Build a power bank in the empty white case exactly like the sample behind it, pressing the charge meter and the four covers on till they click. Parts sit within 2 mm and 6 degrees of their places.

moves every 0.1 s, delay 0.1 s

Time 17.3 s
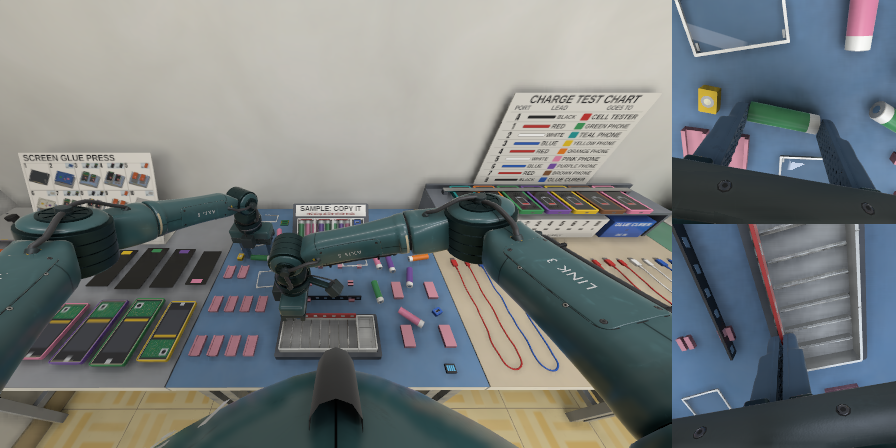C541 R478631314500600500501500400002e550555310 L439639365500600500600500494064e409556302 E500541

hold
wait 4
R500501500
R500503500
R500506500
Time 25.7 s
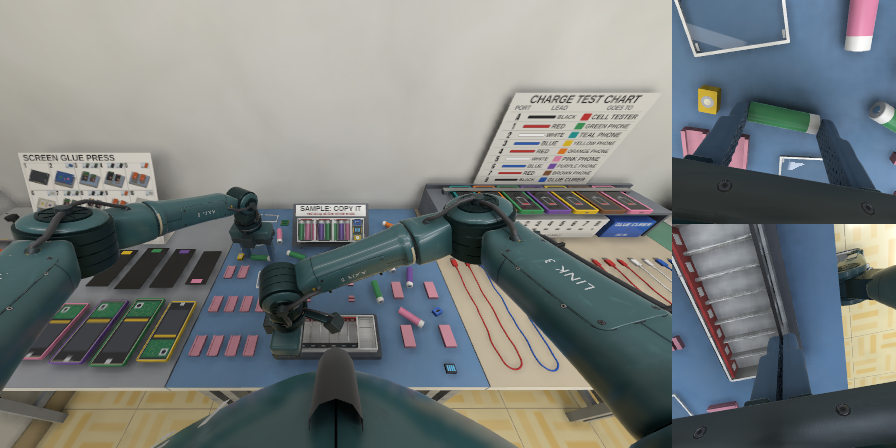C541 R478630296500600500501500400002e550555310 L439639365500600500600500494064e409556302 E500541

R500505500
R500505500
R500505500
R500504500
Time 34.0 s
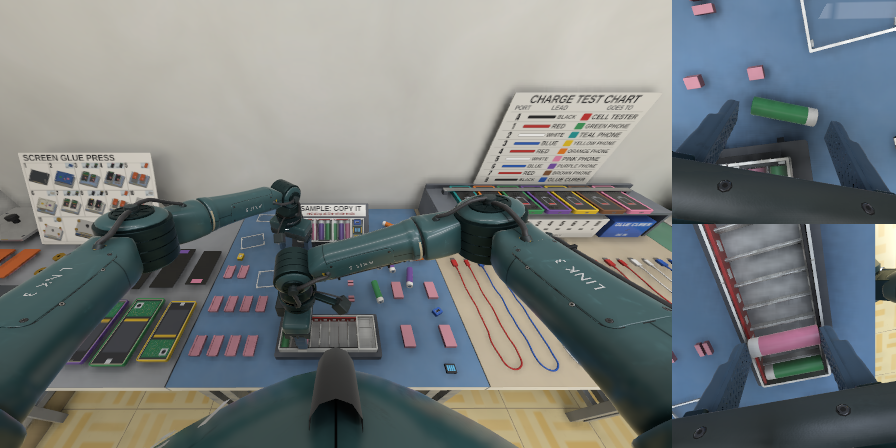C541 R481631305499600500500500400065e554556310 L467636367500600500407500536080e427559307 E500541

R500504499 L500505500
R500504499 L500505500
R500503500 L500505500
L500504500
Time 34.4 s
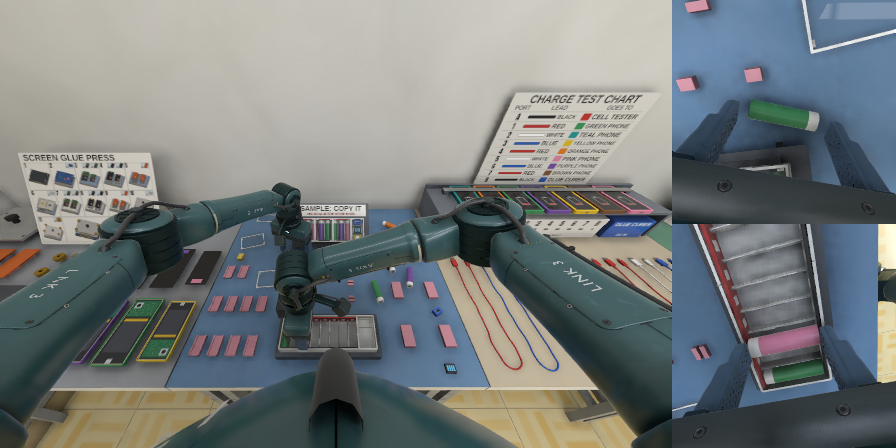C541 R481633305499600500500500400065e554557310 L467638368500600500406500535080e429560307 E500541

hold
R499500500
R499500500500500500508 L500500500500500500482
R500500500
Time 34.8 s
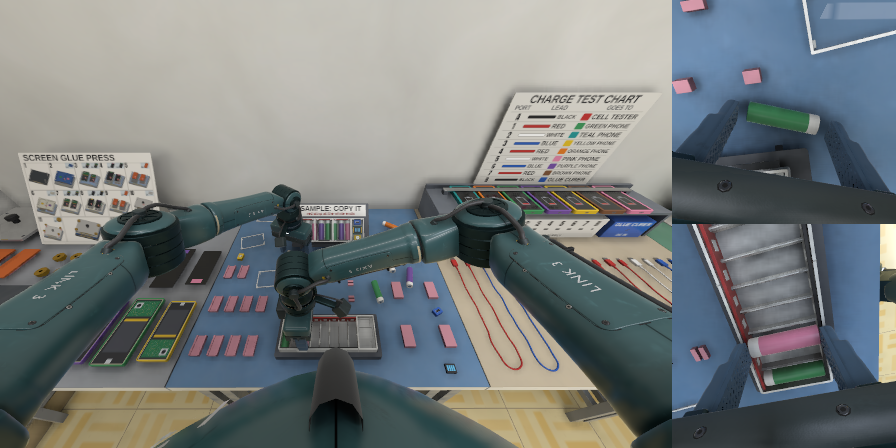C541 R481633305499600500500500400065e554557309 L467639367500600500406500535080e429561307 E500541

hold
hold
hold
hold
R502493502 L500493500
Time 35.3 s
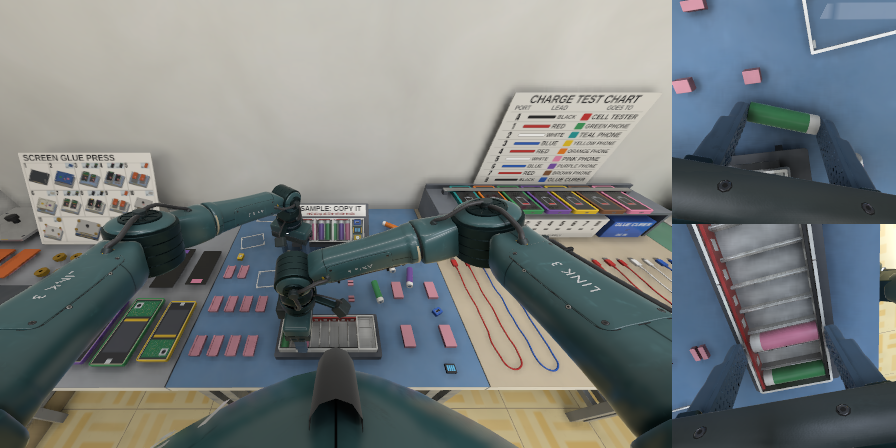C541 R481633305499600500500500400073e554557309 L467639368500600500406500535065e429561307 E500541

R506486504500500500507 L500486500
R517483512500499500500 L500477500
R530484522500497500500 L500472499
R540486531500497500500 L500468500
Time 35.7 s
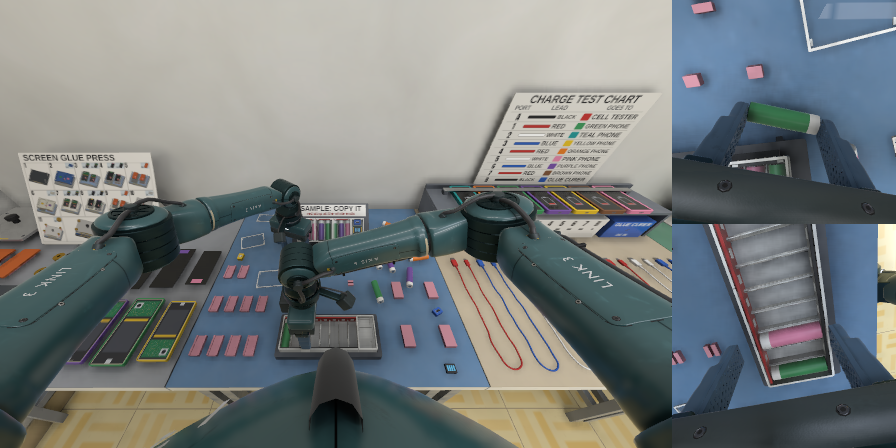C541 R484628308499600500501500400080e558554310 L467634367500600500406500535065e427558307 E500541

R546489537500497500500 L500469498500501500500
R547491541500496499500 L500475491500505500500
R546493543500496499500 L500483481499511500500
R544495546500496500500 L501489465499520500500e473488493
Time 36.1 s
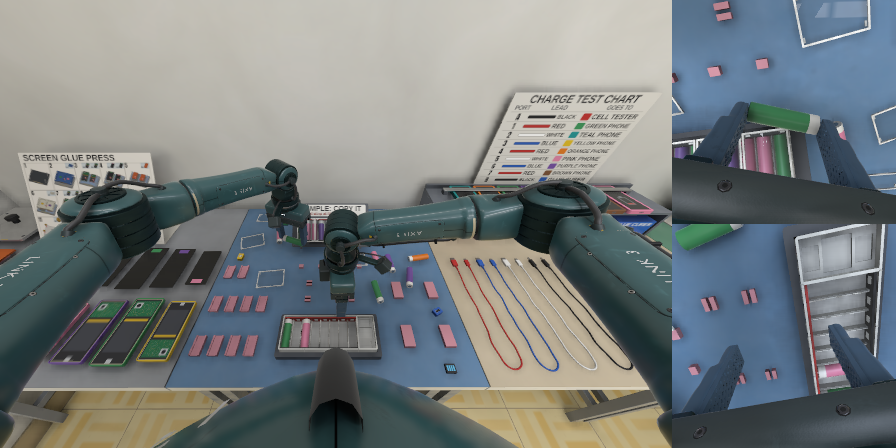C541 R503623323499600500506500400080e575549309 L467621366500600501408500538065e421551307 E500541

R542498548500496500500 L505493451500528500500
R539500551500496499500 L511498441500532500500
R535503551500496499500 L516503438499533501500
R528508547500496500500 L523507439499532501500
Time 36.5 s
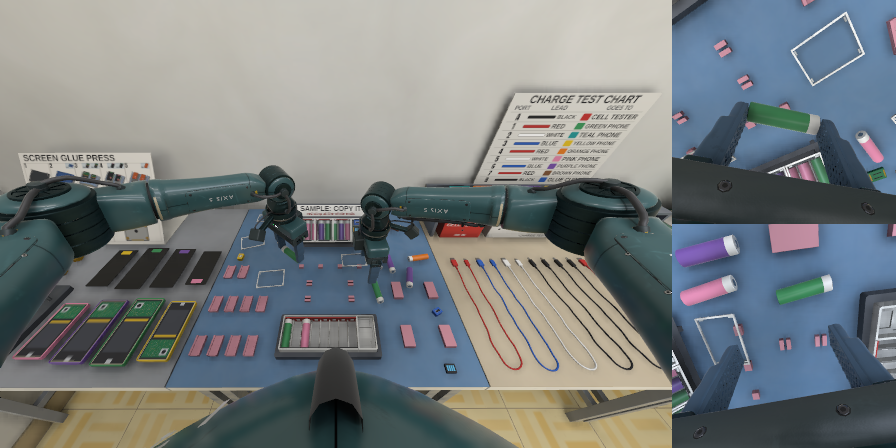C541 R521622345500600500512500401080e584548306 L469617346501600501429500570065e409547303 E500541

R520513539501496500500 L528509441499531500500
R511520524 L532512442499531500500
R504523510 L534513447499529500500
R500520503 L532515457499524500500
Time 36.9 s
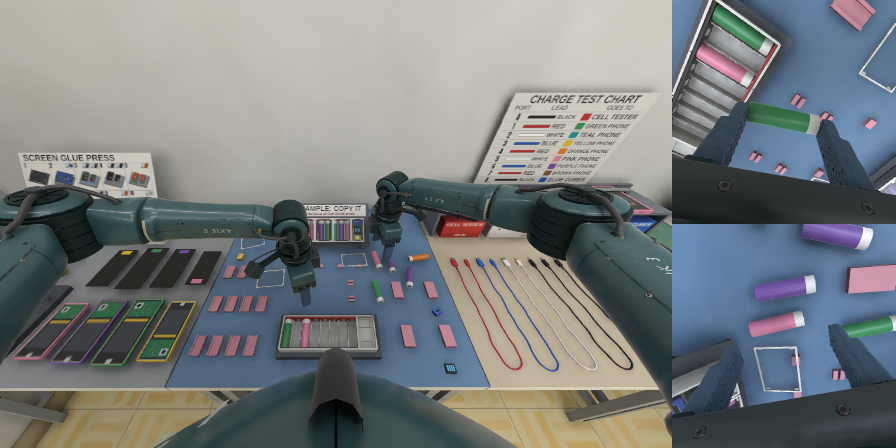C541 R531627362499600500517500401080e579552307 L481621320500600501470499595065e409549303 E500541

R500513501 L526516468500519500500
R499507500500499500500 L516516480500512500500
L508514491
L502508497500501500500
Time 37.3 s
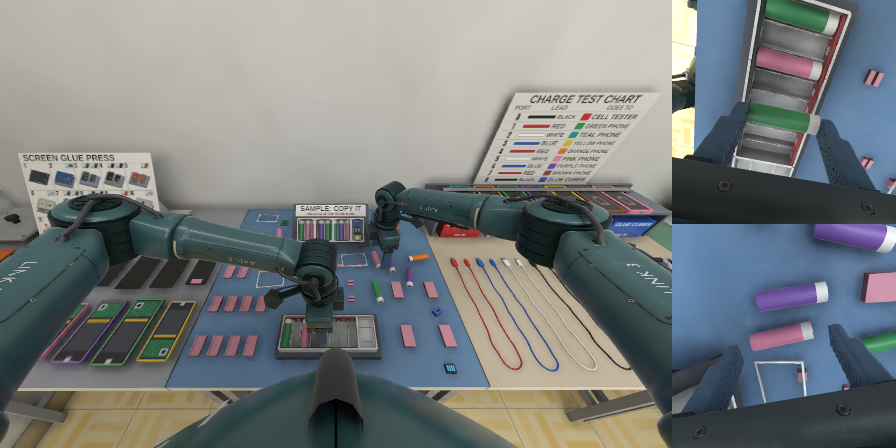C541 R531633362500600500517500401080e577555307 L491627306500600501497499600065e419554306 E500541

hold
L500500500
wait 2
R499501500 L500501501
R499503501 L499503501
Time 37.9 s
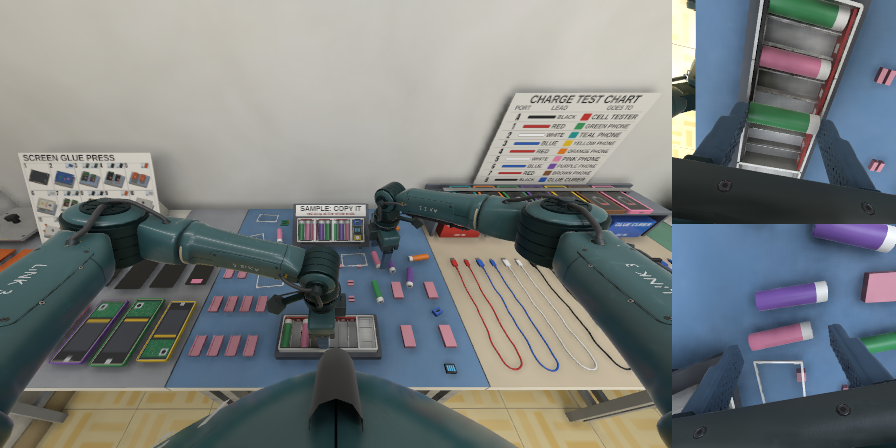C541 R531634362500600500518500402080e577555307 L492629304500600501500499600065e420555306 E500541

R498505501 L499504501
R498505501 L499504501
R498505501500499499500 L500505500
R499505501 L500505500
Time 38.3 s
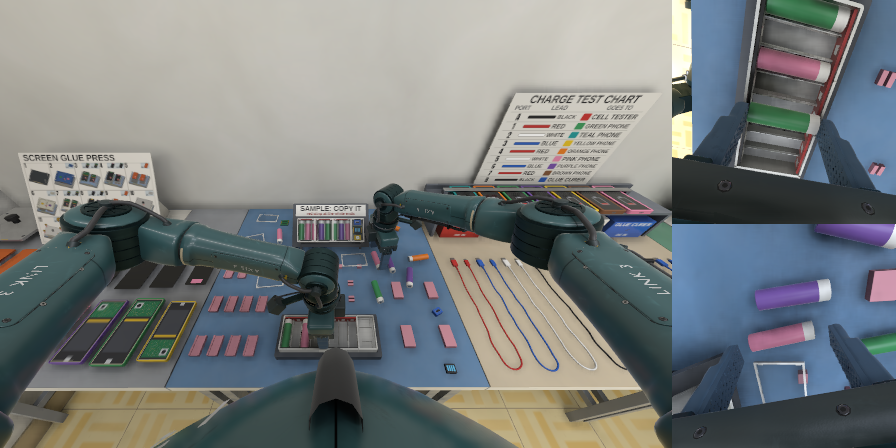C541 R530635363500600500518500402080e576556307 L492631305500600501499500600065e420556306 E500541

R499505501 L500505500
R500505500 L500504500e502498501
R500504500 L500503500
R500503500 L500502500
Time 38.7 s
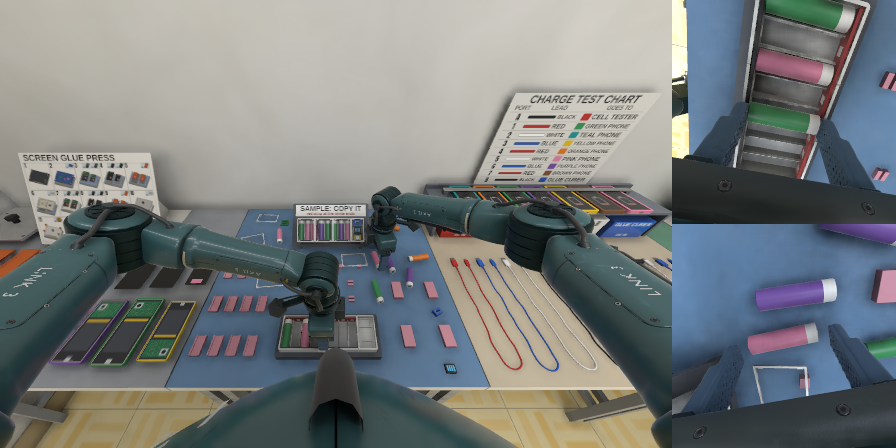C541 R530637363500600500519500402080e574557307 L492633305500600500499500600065e420557306 E500541

hold
hold
R500500500500500500483 L500500500500500500508
hold
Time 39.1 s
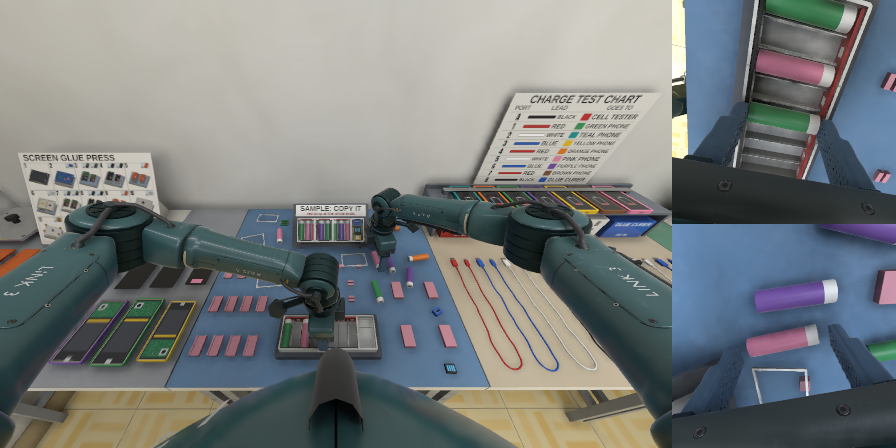C541 R530638363500600500519500402080e574558307 L492634305500600500499500600065e420557306 E500541

hold
hold
hold
hold
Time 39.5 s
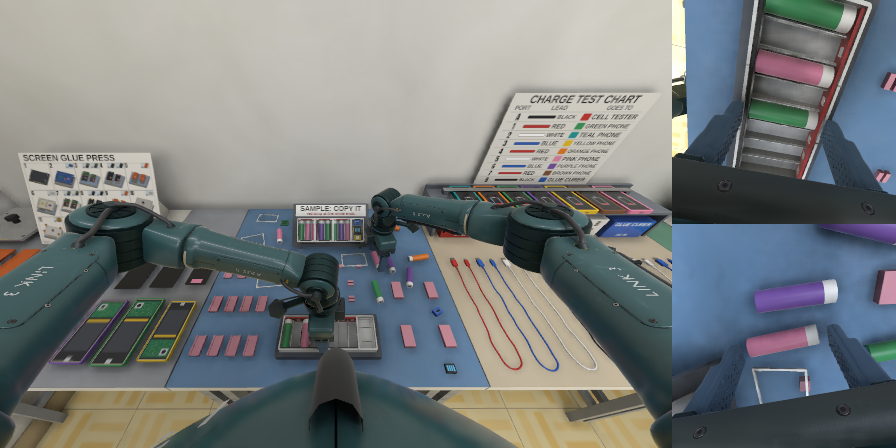C541 R530638363500600500519500402073e574558307 L492634305500600500499500600073e420557306 E500541

hold
hold
R500493500 L499492500
R500486500 L494484499500500500470
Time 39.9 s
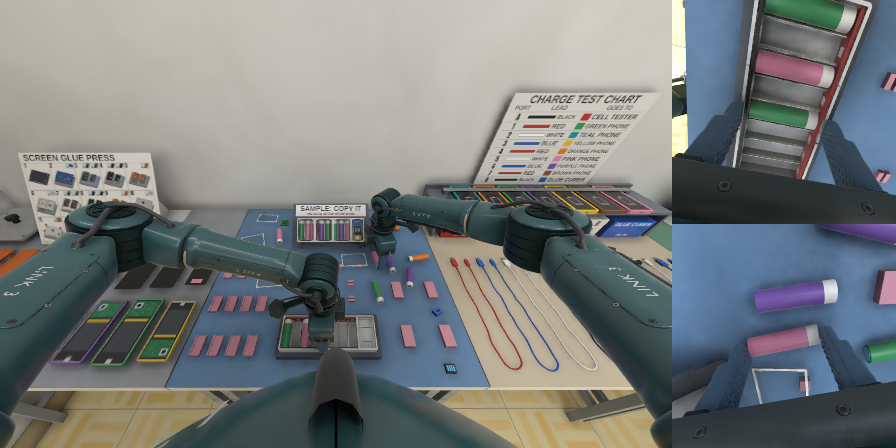C541 R530638363500600500519500402065e574558307 L492634305500600500499500600073e420557306 E500541

R500479500 L481482495
R500475500500501500500 L467484490
R499474499500504500500 L458487488
R498478496500509500500e508484499 L457491488
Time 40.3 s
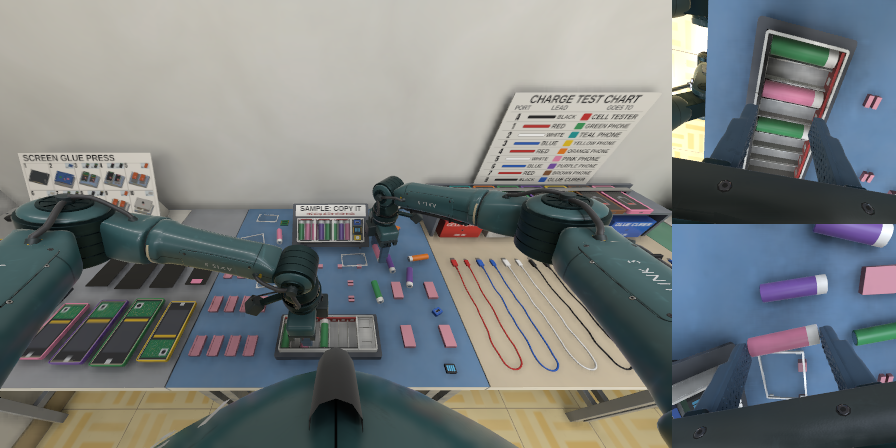C541 R530628363500600500517500401065e576553308 L482626302500600501499499600044e411552303 E500541

R495485491500523500500 L467493491
R492490487500537500500 L479495494
R490494484500545501500 L491498497
R489496482500548501500
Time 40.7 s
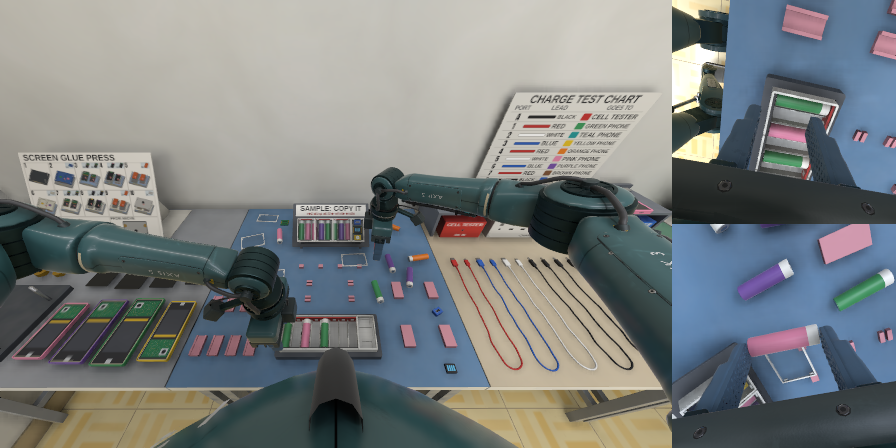C541 R528622359501600500485500401065e579548308 L470623298501600501499499600043e397549296 E500541

R488498481500549500500 L500500500
R488499481500548500500
R488500480499548501500
R488501479499548501500
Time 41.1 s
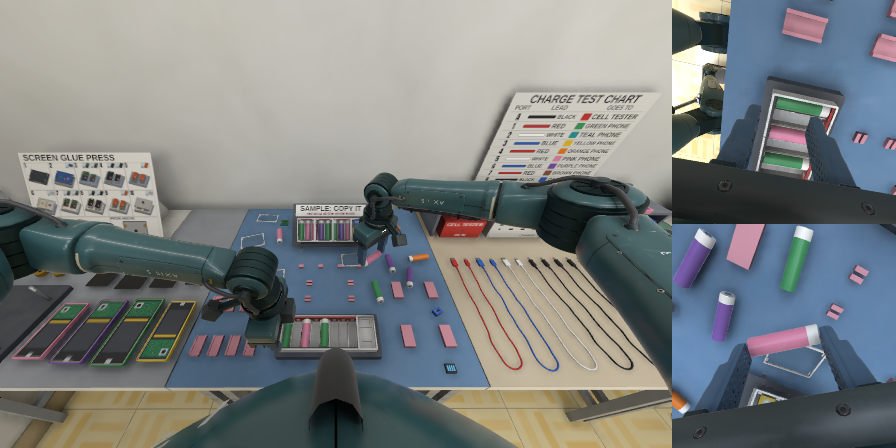C541 R522621350500600500417500444065e581547307 L469623298500600500499500600043e396548295 E500541

R487502478500549500500e500498500
R486502478500549500500e498497501
R486501478500548501500
R486502477499548501500
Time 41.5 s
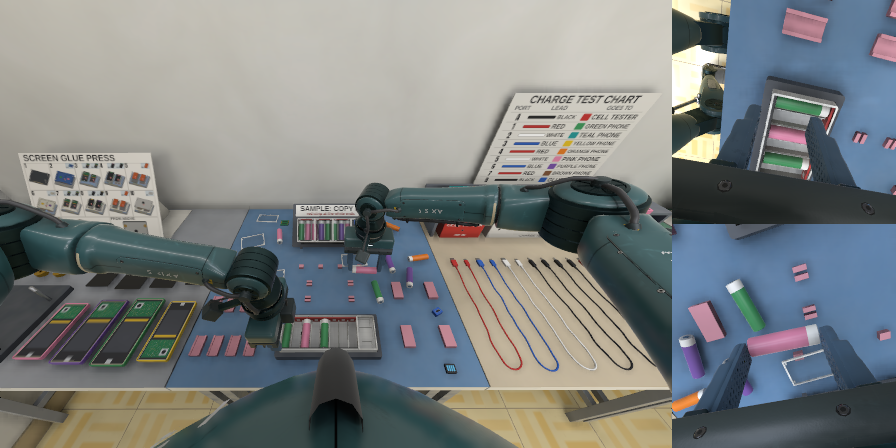C541 R516622340500600500401500514065e581547307 L469623298500600501499499600043e397548295 E500541

R486502477499546500500
R486502478500542500500
R489501482500529500500
R493500487499514500500
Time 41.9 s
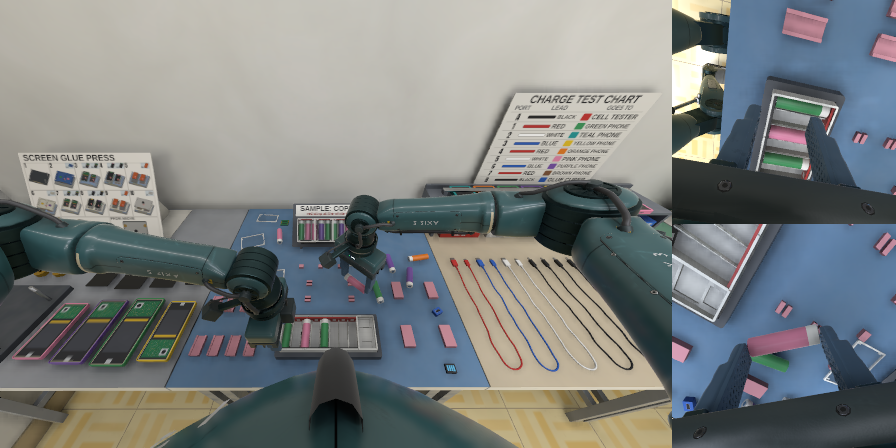C541 R510623331500600501430499571065e580548307 L469623298500600500499500600043e397548295 E500541

R496500493499505500500
hold
hold
hold
B500500497
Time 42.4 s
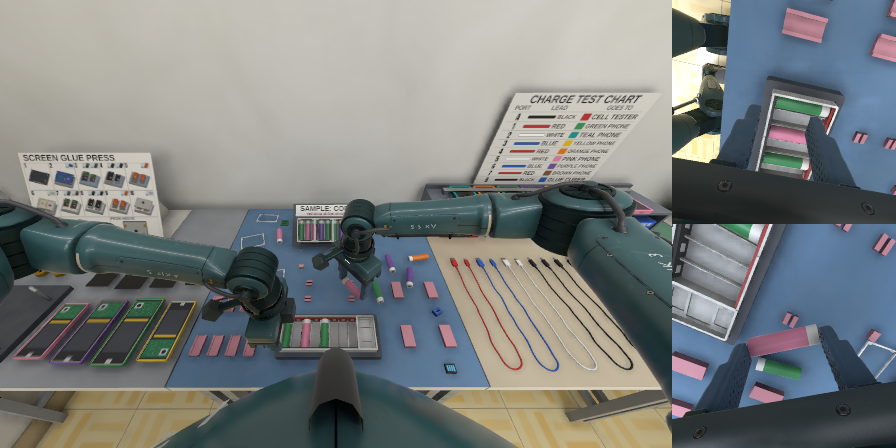C541 R509623328500600500435500576065e579549307 L469623298500600500499500600043e396548295 E500541

B501501489
B502502477
B503503465
R501500500501501500500 B503503454
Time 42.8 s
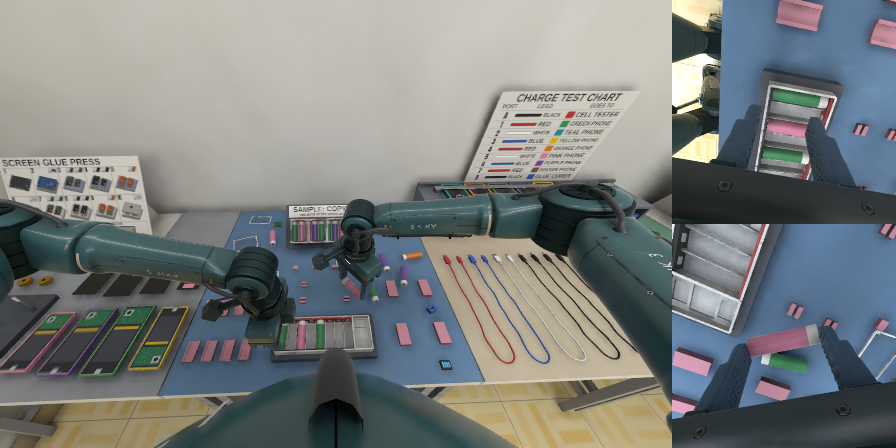C541 R509623328500600500435500576065e578549308 L469623298500600501499499600043e396548294 E500541

B504504444
B505504436
B505505431
B506505426
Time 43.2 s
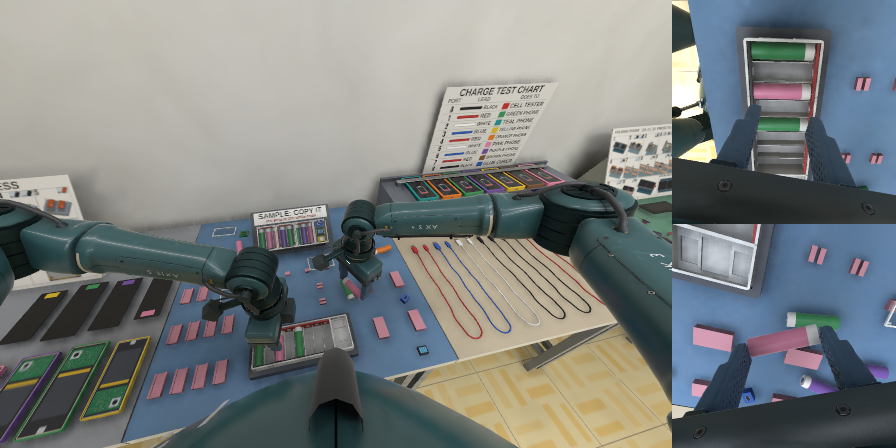C541 R509623328500600501436500577065e578549309 L469623298500600500499500600043e395548292 E500541

L500500500 B506505425
B506505425
B505505427
B505505431
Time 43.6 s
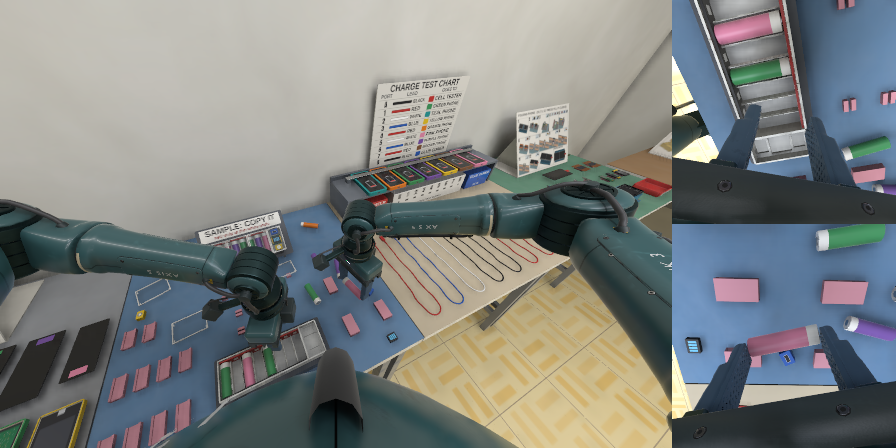C541 R509623328500600501436500577065e578549309 L469623298500600500499500600043e395548292 E500541

B505505437
B504504445
B503503454
B503502465
